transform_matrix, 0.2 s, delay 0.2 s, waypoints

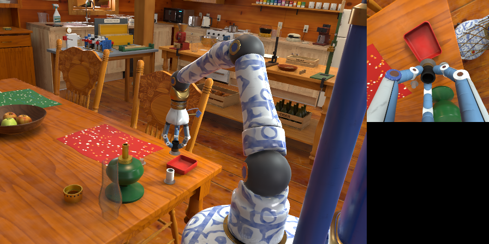R 458 -316 122, 0 1 -100, -41 91 1, 23, tips 0 -20 146, 17 10 145, -17 10 146. Base. Camera -32 684 654, 39 -84 -37, -89 -45 8
matrix: -0.911 -0.413 -0.002 0.458 -0.413 0.911 0.011 -0.316 -0.003 0.011 -1.000 0.122; gripper: 0.023; thumb: 0.000 -0.020 0.146; index: 0.017 0.010 0.145; middle: -0.017 0.010 0.146
base: 0.000 0.000 0.000

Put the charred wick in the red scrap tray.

matrix: -0.946 -0.323 0.001 0.449 -0.323 0.946 0.002 -0.347 -0.001 0.002 -1.000 0.096; gripper: 0.009; thumb: 0.000 -0.011 0.141; index: 0.006 0.004 0.140; middle: -0.006 0.003 0.140
